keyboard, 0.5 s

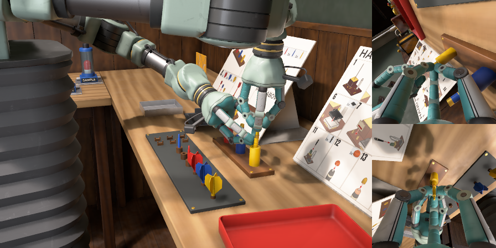R 155 269 790, -5 100 9, -95 -2 -30, 14, tips 0 -15 147, 13 8 146, -13 7 147. L 142 309 809, 57 38 -73, -23 93 30, 0, tips 0 9 146, 8 -2 147, -6 -3 146. Base. Camera 1164, 0 32 95, 100 1 0

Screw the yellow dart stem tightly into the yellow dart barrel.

R> r1 i3 q63 l5 x1
